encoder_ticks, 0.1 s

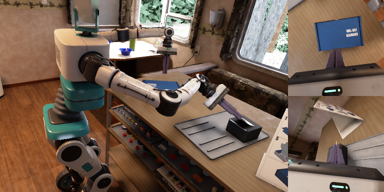R joints 72 48 -73 81 15 -86 146, 667 -500 135, 54 -71 -45, -64 0 -77, 0. L joints 97 6 -87 30 104 -96 -84, 614 85 141, -9 -23 -97, -94 35 0, 4. Torso joints 331. Base. Camera -179 -1020 628, 45 77 -45, 88 -46 11
2863,2590,1215,2972,2214,1073,3708,0,3147,2111,1059,2394,3234,952,1097,4,331,0,0,2048

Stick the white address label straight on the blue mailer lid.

2896,2589,1239,2993,2231,1042,3662,0,3147,2112,1060,2396,3234,953,1098,7,331,0,0,2048
